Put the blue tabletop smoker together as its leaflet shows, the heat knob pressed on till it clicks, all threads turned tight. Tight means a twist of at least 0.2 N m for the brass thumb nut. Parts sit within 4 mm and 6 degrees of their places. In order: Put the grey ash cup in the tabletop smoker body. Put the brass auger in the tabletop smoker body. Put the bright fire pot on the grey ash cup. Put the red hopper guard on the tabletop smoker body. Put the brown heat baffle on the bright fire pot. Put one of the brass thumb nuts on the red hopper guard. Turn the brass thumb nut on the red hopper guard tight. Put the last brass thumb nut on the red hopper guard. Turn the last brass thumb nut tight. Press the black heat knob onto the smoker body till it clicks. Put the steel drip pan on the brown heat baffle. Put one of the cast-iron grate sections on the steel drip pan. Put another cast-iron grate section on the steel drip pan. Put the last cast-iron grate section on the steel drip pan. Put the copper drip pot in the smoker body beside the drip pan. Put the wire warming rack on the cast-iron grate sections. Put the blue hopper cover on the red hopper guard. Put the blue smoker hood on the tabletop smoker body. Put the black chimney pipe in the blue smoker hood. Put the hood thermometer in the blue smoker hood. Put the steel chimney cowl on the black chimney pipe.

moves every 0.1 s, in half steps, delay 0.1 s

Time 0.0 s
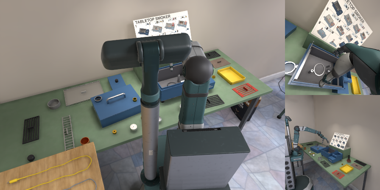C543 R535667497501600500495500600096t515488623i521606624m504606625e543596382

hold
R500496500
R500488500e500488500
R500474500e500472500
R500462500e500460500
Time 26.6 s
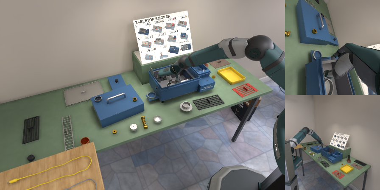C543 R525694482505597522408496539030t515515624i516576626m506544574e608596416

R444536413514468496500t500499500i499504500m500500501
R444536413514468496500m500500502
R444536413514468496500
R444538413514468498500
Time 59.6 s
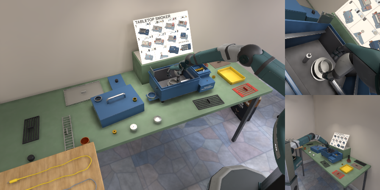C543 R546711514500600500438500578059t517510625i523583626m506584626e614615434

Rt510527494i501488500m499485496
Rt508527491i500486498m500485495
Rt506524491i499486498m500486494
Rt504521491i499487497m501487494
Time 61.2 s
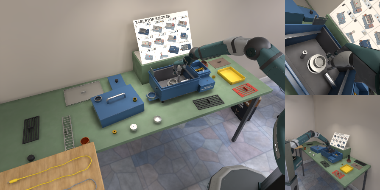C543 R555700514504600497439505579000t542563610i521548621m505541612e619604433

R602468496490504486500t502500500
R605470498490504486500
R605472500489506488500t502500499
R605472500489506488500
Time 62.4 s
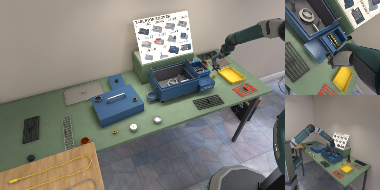C543 R622693512524593473455536582000t546563608i521548621m505541612e647585433

R605534500488508495500
R605534498488510495500
R607534497487510497500
R605534498487510497500
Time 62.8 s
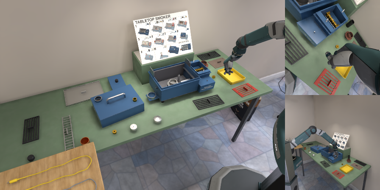C543 R644700511526589462462545581000t546563608i521548621m505541612e655589438

R605534500487510497500
R605534498485510500500
R601540499485508500500
R593548499488508501500
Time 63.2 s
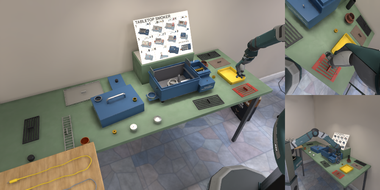C543 R670708510523583450469555577000t546563608i521548621m505541612e669598445

R574558497492506500500
R551562497494504502500
R529558499
R512548499500502500500
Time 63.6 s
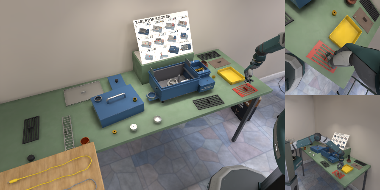C543 R683719510521580444472560575000t546563608i521548621m505541612e675607448

R502526499
hold
hold
hold
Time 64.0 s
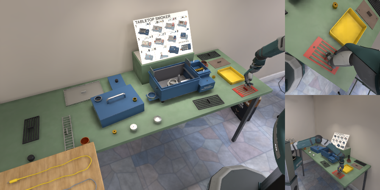C543 R685725510520580443473560575000t546563608i521548621m505541612e676612450

R498512501
R496524501
R498532501
R500532500
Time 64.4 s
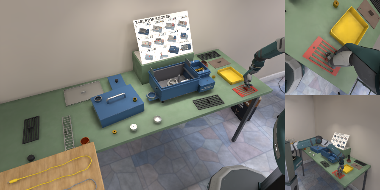C543 R684729510520580444473560575000t546563608i521548621m505541612e676613451

R500526500
R500518500
R500508500
R500502500
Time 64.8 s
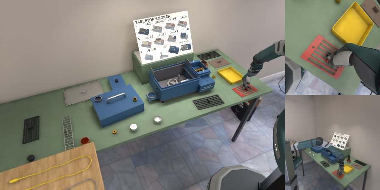C543 R684734510520580443473560575000t546563608i521548621m505541612e676618452

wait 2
Rt487500503
hold
Rt485499504i499499500
Rt483498505
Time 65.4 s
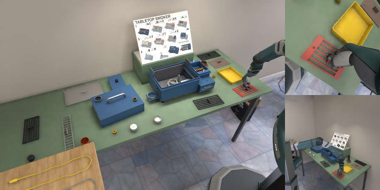C543 R684734510520580444473560575000t541563610i521548621m505541612e676618452

Rt483499504i500499501
Rt483499504i501498501
Rt483497505
Rt484495505
Rt487497503
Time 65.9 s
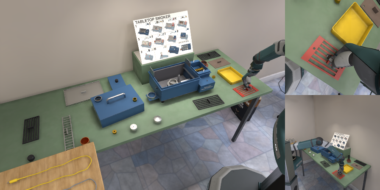C543 R684734510521580444473560575000t539561613i520548623m505541612e676618452

hold
hold
R499476496
R494446493500502500500
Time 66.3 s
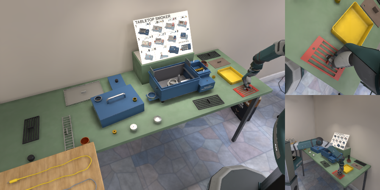C543 R684734510520580443473560575000t539560614i520547623m505541612e676618452

R484424486500506500500
R470420473498512501500
R453432454496518501500
R437448440496524501500
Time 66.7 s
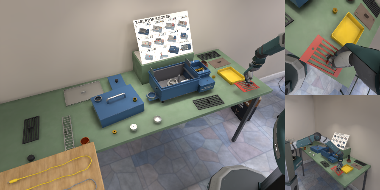C543 R679718505517580442478560577000t539560614i521548623m505541612e674605447

R429460434496526499500
R426468430496526499500
R426472428496524499500
R426472428496524499500
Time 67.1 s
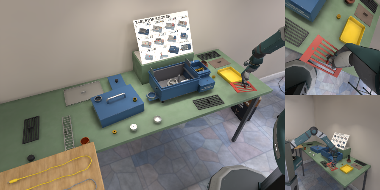C543 R664710490506579438492562578000t539560614i521548623m505541612e667590439

R426474428496524499500
R426474428498522499500
R426472428498520499500
R426472428495518497500
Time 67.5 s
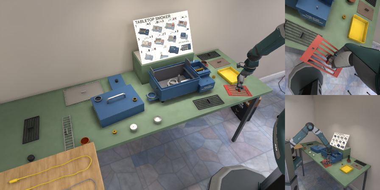C543 R647704475496578437506563577000t539560614i521548623m505541612e659579430

R426474428495518497500
R426474430497516497500
R426472430497514497500
R426472428497512497500
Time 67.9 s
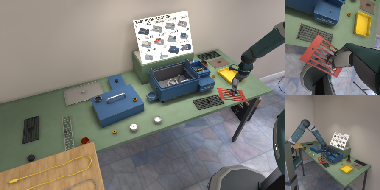C543 R631699459490576436517564575000t539560614i521548623m505541612e652571419

R426472430497510497500
R426472430499510496500
R429474434499508496500
R432476437499508496500
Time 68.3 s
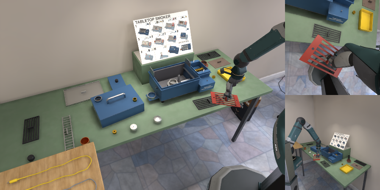C543 R614693443487576437524565572000t539560614i521548623m505541612e646566407

R443478447499506496500
R456482460499504496500
R476490479
R493496496
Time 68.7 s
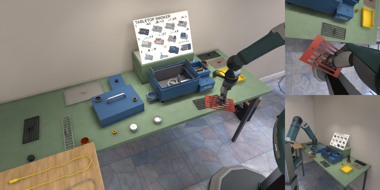C543 R603689432486576437529564571000t539560614i521548623m505541612e642563399

hold
hold
hold
hold
B502500498
